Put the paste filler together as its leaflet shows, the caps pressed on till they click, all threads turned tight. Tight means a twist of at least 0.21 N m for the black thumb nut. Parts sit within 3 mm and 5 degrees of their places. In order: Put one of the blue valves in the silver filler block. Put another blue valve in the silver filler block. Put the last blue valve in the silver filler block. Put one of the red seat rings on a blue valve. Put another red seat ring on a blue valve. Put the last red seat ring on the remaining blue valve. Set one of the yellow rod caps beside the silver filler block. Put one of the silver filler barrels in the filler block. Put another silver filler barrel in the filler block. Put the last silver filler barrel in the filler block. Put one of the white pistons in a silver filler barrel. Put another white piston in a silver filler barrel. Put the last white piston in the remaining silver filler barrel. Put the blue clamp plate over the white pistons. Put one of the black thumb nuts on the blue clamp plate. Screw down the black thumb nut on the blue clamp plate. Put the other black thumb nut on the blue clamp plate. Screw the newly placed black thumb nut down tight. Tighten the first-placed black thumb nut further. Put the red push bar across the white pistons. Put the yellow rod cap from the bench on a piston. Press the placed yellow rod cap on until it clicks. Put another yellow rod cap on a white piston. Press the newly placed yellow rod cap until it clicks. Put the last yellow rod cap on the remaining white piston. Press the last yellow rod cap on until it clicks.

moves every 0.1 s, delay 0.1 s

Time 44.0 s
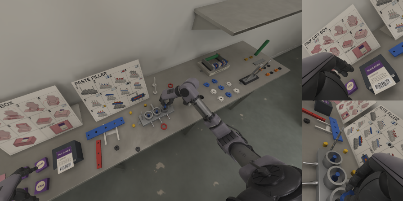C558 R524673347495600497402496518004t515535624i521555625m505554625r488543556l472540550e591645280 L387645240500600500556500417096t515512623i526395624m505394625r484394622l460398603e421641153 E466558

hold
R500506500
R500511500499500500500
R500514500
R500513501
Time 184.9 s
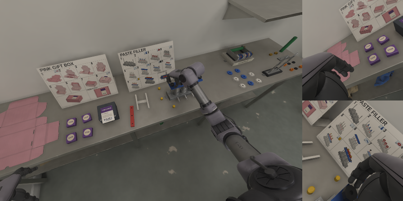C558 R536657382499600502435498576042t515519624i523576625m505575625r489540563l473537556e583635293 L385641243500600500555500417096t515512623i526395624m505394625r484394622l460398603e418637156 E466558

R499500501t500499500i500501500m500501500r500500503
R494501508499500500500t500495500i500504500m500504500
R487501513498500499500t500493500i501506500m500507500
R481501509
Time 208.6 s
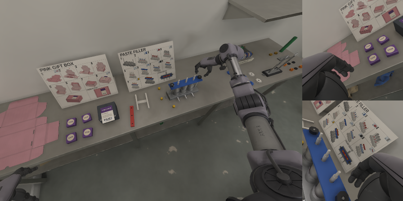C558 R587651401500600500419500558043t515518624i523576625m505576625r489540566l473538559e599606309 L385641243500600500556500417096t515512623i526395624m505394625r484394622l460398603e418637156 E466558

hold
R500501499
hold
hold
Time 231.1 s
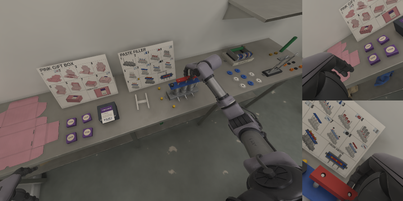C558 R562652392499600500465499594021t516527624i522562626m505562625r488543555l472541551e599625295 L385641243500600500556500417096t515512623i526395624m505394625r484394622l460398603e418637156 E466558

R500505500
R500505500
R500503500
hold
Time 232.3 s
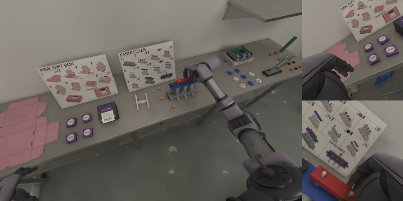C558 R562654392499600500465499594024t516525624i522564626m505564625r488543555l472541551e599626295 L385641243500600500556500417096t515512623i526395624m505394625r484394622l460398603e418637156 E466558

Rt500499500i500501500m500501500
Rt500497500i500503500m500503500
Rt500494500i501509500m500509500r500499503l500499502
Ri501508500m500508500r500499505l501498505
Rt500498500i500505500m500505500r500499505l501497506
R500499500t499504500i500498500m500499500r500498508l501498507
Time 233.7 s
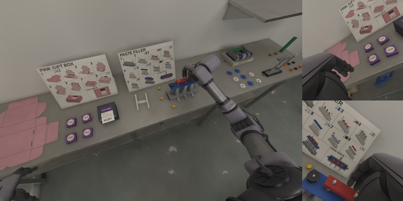C558 R553645378500600501480499598029t515525624i522569625m505569625r489540566l473537560e598632288 L385641242500600500556500417096t515512623i526395624m505394625r484394622l460398603e418637156 E466558

R476536461499512500500
R479544466499511500500
R484548473499508499500
R488547481500506499500
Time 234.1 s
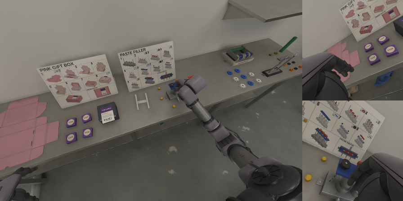C558 R543663361500600500498500600030t515525624i522569625m505569625r489540566l473537560e583648272 L385641242500600500556500417096t515512623i526395624m505394625r484394622l460398603e418637156 E466558

R493541489
R497534494500502500500
R499526498
R500519500
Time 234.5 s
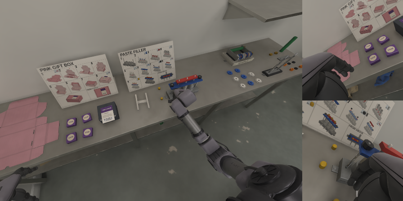C558 R541677358500600500502500600030t515525624i522569625m505569625r489540566l473537560e577652264 L385641243500600500556500417096t515512623i526395624m505394625r484394622l460398603e418637156 E466558

R499510500
hold
hold
hold
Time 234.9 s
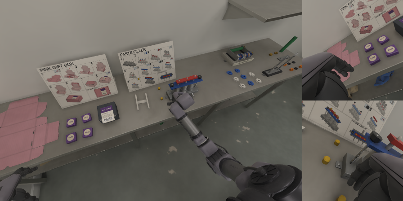C558 R541681358500600500502500600030t515525624i522569625m505569625r489540566l473537560e577652263 L385641243500600500555500417096t515512623i526395624m505394625r484394622l460398603e418637156 E466558

R501508500
R502517500
R502520500
R501517500t500501500i500498500m500498500
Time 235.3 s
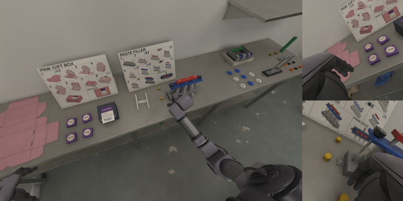C558 R541686358500600500502500600030t515525624i522569625m505569625r489540566l473537560e577653261 L385641242500600500556500417096t515512623i526395624m505394625r484394622l460398603e418637156 E466558

R500513500t500504500i500495500m500495500
R500510500
R500506500t500504500i500495500m500495500
Rt500503500i500495500m500495500
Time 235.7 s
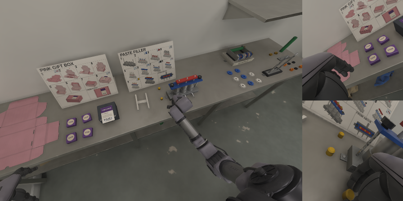C558 R541691358500600500502500600021t515528624i522565625m505564625r489540566l473537560e576653260 L385641243500600500556500417096t515512623i526395624m505394625r484394622l460398603e418637156 E466558

Rt500503500i500495500m500495500
Rt500503500i499495500m500495500
Rt500501500i499494500m500495500
Ri500498500m500499500
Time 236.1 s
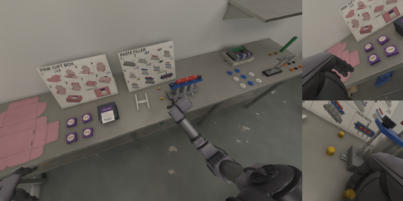C558 R541691358500600500502500600015t515529624i522560626m505559626r489540566l473537560e576653260 L385641243500600500556500417096t515512623i526395624m505394625r484394622l460398603e418637156 E466558

Rt501509498i500496498m500497498r500500498l500500499
R500499500t501517495i500494497m500495497r500500497l500500497
R500496500t502521493i499491496m500492496
R500492500r500500497
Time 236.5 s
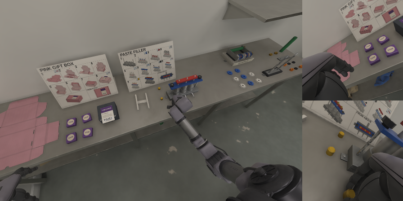C558 R542690358500600500502500600012t515532624i522559625m505558625r489540564l473537557e576653260 L385641243500600500556500417096t515512623i526395624m505394625r484394622l460398603e418637156 E466558

R500484500i499489497m500491496r500500497l500500498
R500479500i499489496l500500498
R500484501r500500497l500500498
Rl500500498
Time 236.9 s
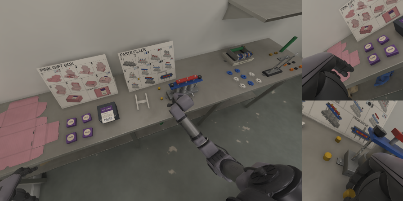C558 R541683358500600500502500600012t515532624i522559625m505558625r489540560l473537555e577653262 L385641243500600500555500417096t515512623i526395624m505394625r484394622l460398603e418637156 E466558

Rr500501497l500501498
hold
R500498500r500501498l500501498
R500491500
R500483501t502519494r500501498l500501498
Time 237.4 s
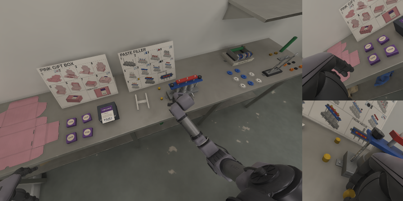C558 R541683358500600500502500600012t515532624i522559625m505558625r488541558l473539553e577652263 L385641243500600500556500417096t515512623i526395624m505394625r484394622l460398603e418637156 E466558

R501473504
R501464507
R502454514
R504448521
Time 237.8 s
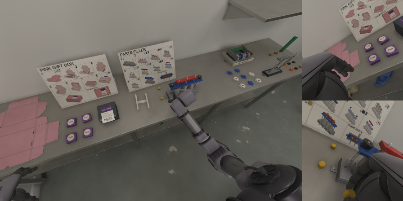C558 R542667361500600500502500600012t515532624i522559625m505558625r488542556l472539551e579649270 L385641242500600500555500417096t515512623i526395624m505394625r484394622l460398603e418637156 E466558

R505448529500501499500
R506451534500502499500
R506458536500502499500
R507466536500502499500
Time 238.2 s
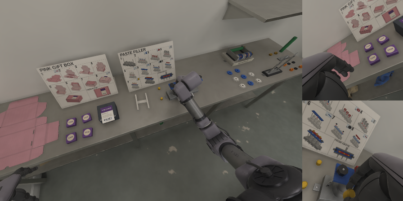C558 R544649373501600500503500600012t515532624i522559625m505558625r488542556l472539551e577640288 L385641243500600500556500417096t515512623i526395624m505394625r484394622l460398603e418637156 E466558

R506477532
R505487527501501500500
R503499517501501500500
R501507507
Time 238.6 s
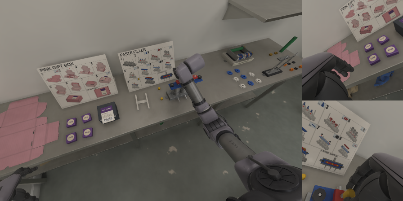C558 R547641386501600500506500600012t515532624i522559625m505558625r488542556l472539551e574634297 L385641243500600500556500417096t515512623i526395624m505394625r484394622l460398603e418637156 E466558

hold
hold
R500500500
hold
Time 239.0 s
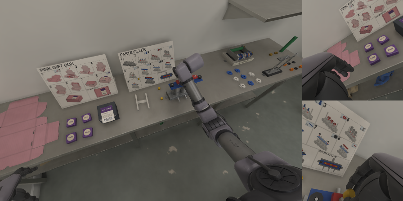C558 R547642386501600501506499600012t515532624i522559625m505558625r488542556l472539551e573635296 L385641243500600500555500417096t515512623i526395624m505394625r484394622l460398603e418637156 E466558

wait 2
R500501500
R500504500
R500506500
R500506500
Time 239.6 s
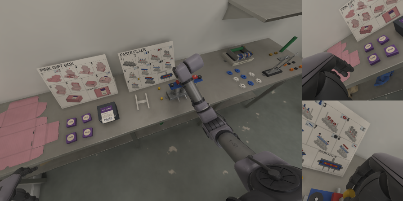C558 R547644386501600501506499600012t515532624i522559625m505558625r488542556l472539551e573635296 L385641243500600500556500417096t515512623i526395624m505394625r484394622l460398603e418637156 E466558

R500505500
R500506500
R500506500
R500506500
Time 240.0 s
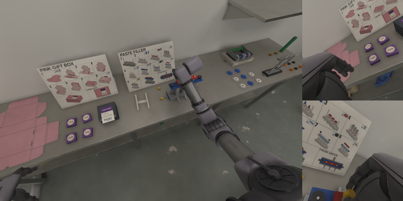C558 R547646386501600501506499600012t515532624i522559625m505558625r488542556l472539551e574636295 L385641243500600500555500417096t515512623i526395624m505394625r484394622l460398603e418637156 E466558

R500505500
R501505500
R501505500
R500504500
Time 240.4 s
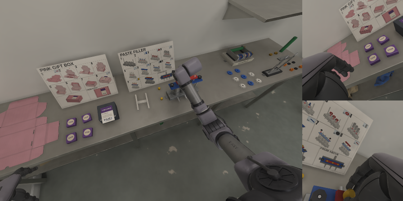C558 R547648386501600501506499600012t515532624i522559625m505558625r488542556l472539551e574637294 L385641243500600500556500417096t515512623i526395624m505394625r484394622l460398603e418637156 E466558

R499504500
R500503500
hold
hold
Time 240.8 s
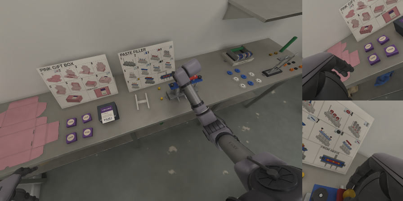C558 R547650386501600501506499600012t515532624i522559625m505558625r488542556l472539551e574637293 L385641243500600500556500417096t515512623i526395624m505394625r484394622l460398603e418637156 E466558

hold
Rt503519493r500501500l500501500
Rt503518494i499491497m500492497
Rt501508498i500496499m500496499
Rt499500500i500499500m500501500r500499500l500499500
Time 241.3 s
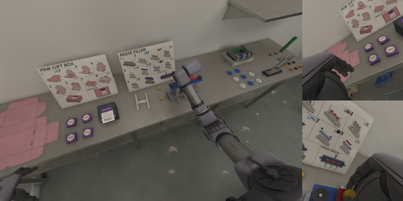C558 R547650386501600501506499600012t515532624i522559625m505558625r488543556l472540551e574637293 L385641243500600500556500417096t515512623i526395624m505394625r484394622l460398603e418637156 E466558

Rt499499500i500500499
Rt500499500i500501500
Rm500501500
Rt500499500i500502500m500502500
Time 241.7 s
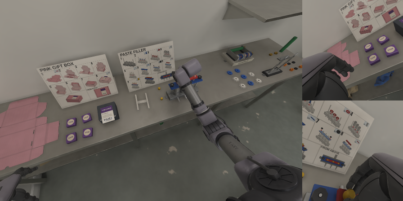C558 R547650386501600501506499600016t515530624i522561625m505560625r488542556l472539551e574637293 L385641243500600500556500417096t515512623i526395624m505394625r484394622l460398603e418637156 E466558

Rt500496500i500504500m500504500
Rm500504500
Rt500498500i500504500m500504500r500500502l500500502
Rt500501500i500502500r500499505l500499505
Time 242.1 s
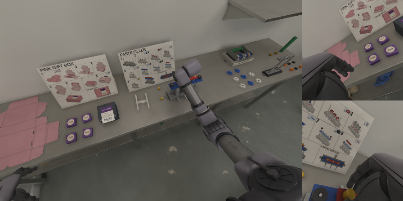C558 R547650386501600501506499600023t515526624i522565625m505564625r488542556l472539551e574637293 L385641243500600500556500417096t515512623i526395624m505394625r484394622l460398603e418637156 E466558

R499495500500500501500r500498506l500498505
R499489499499500501500r500498506l500499505
R499487499499500501500r500499505l500499504
R499491500t500501500i500499500m500499500r500500504l500500503
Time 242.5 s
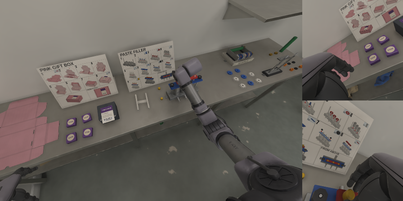C558 R547646386500600500506500600023t515528624i522566625m505565625r489539563l473538558e574636295 L385641243500600500556500417096t515512623i526395624m505394625r484394622l460398603e418637156 E466558

R500495500t500504500i500496500m500496500
R500496500t500505500i500495500m500495500
Ri499495500m500495500
Rt500504500i499494500m500495500
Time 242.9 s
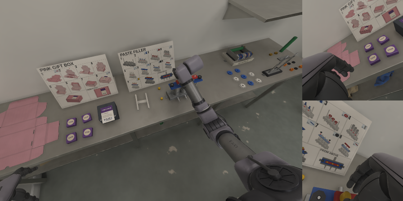C558 R546644386500600500506500600016t515531624i522562625m505562625r489540566l473538559e574635295 L385641243500600500556500417096t515512623i526395624m505394625r484394622l460398603e418637156 E466558

R500502499t500504500i499494500m500495500
R500503500t500504500i499494500m500495500
R500504500t500504500i499494500m500495500
R500504500t500504500i499494500m500495500
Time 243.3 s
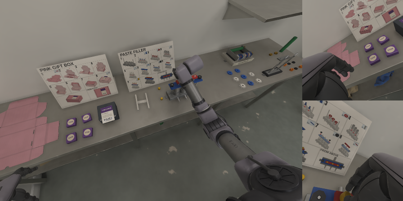C558 R546645386500600500506500600005t515536624i521555626m505556625r489540566l473538559e574635295 L385641243500600500556500417096t515512623i526395624m505394625r484394622l460398603e418637156 E466558

R500505499t500504500m500495500
R500506499t500505500
R500509498t500505500
R500511496t501508497i499494498m500498499
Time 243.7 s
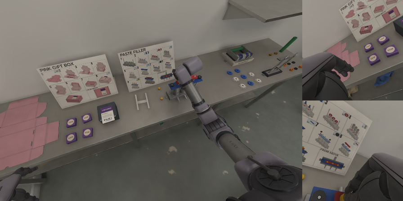C558 R546646386500600501506499600000t515539625i521551626m505549625r489540566l473538559e574636294 L385641243500600500555500417096t515512623i526395624m505394625r484394622l460398603e418637156 E466558

R500514495m500499499r500500499l500500499
R500515495r500501498l500500498
R500515495
R500516494
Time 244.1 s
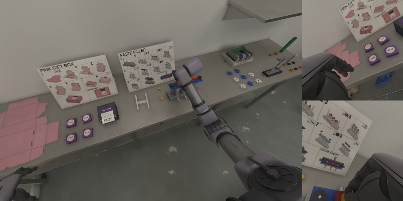C558 R546647386500600501506499600000t514540624i521551626m505548623r489541564l473538558e575637293 L385641243500600500556500417096t515512623i526395624m505394625r484394622l460398603e418637156 E466558

hold
hold
hold
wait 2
Lr501508501l500501501
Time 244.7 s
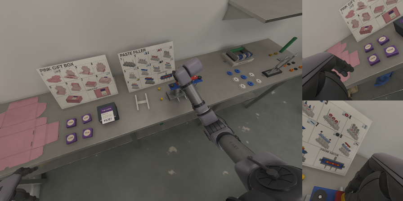C558 R546647385500600501506499600000t514540624i521551626m505548623r489541564l473538557e575637293 L385641243500600500556500417096t515512623i526395624m505394625r484394622l460398603e418637156 E466558

Lr503538496l504520506
Lr505563470l511551498
Lr504555450l512562471
Lr502529453l508542452
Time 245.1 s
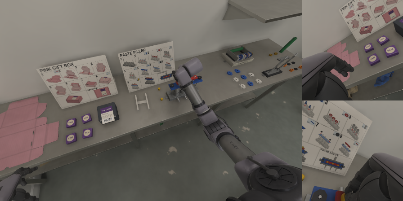C558 R546647385500600501506499600000t514540624i521551626m505548623r489541564l473538557e575637293 L385641243500600500556500417096t515512623i526395624m505394625r489459585l473458591e418637156 E466558

Lr500505472l503516461
hold
Lr500499495l500500495
Ll500499497
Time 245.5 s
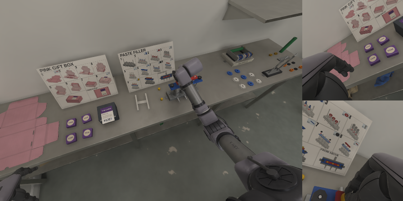C558 R546647385500600501506499600000t514540624i521551626m505548623r489541564l473538557e575637293 L385641243500600500556500417096t515512623i526395624m505394625r489460566l473463560e418637156 E466558

hold
hold
R500511497
R500506498
R500501499
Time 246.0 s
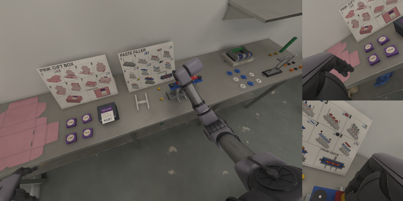C558 R546647385500600500506500600000t514540624i521551626m505548623r489541564l473538557e574636294 L385641242500600500556500417096t515512623i526395624m505394625r489460566l473462560e418637156 E466558

R500496500
R499488500t501506498r500500499
R496480499500498500500t501507498i500497498m500499500
R487475492500494500500t501508498i500496498l500501499
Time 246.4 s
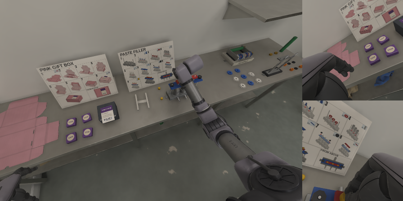C558 R546641383500600500504500600000t515540624i521549625m505549624r489541563l473538557e574633295 L386640239500600500556500417096t515512623i526395624m505394625r489460566l473462560e420635153 E466558

R476473484500490500500t501509497m500498499r500500499
R462475475500484500500t502512496i500496498m500497499
R452478469500479500500t502513496i500496498m500496499
R447483464500477500500t502514495i500495497m500496498r500500499l500500499
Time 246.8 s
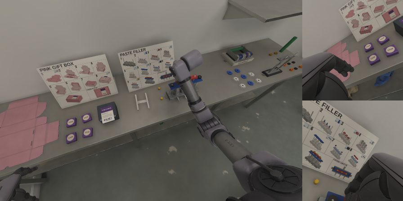C558 R531631376500600500483500599000t514540624i521548625m505548624r489541562l473538557e563636296 L385641243500600500556500417096t515512623i526395624m505394625r489460566l473462560e418637156 E466558

R445488463500476500500t501506498i500499499m500499500r500500497l500500498
R450494467499478500500t501503499i500501500m500501501
R456497472499481500500m500501501r500500499
R467502479499486500500
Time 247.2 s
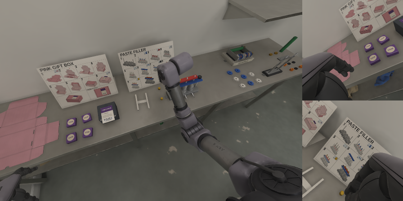C558 R508628361500600501451500587000t514539624i521548625m505548625r488541560l473538555e544638290 L385641243500600500556500417096t515512623i526395624m505394625r489460566l473462560e418637156 E466558

R476506484500489500500i500501500r500500501l500500501
R488506491500494500500r500500501
Ri500502500r500500501
R500500500
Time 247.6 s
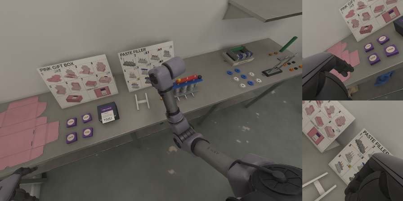C558 R504630357501600501445500583000t514539624i521549625m505548625r489541561l473538556e538639286 L385641243500600500556500417096t515512623i526395624m505394625r489460566l473462560e418637156 E466558

Rt500504499
hold
Rt500503499 B500498498
B501491490
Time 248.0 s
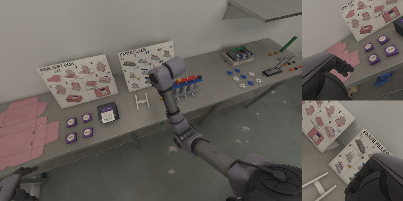C558 R504630357500600500445500583000t514539624i521549625m505548625r489541561l473538556e538639287 L385641243500600500555500417096t515512623i526395624m505394625r489460566l473462560e418637156 E466558

Ri500502500r500500501 B501480478
Ri500502500 B501468466
Ri500502500 B501457455
Ri500502500r500500499 B501449446
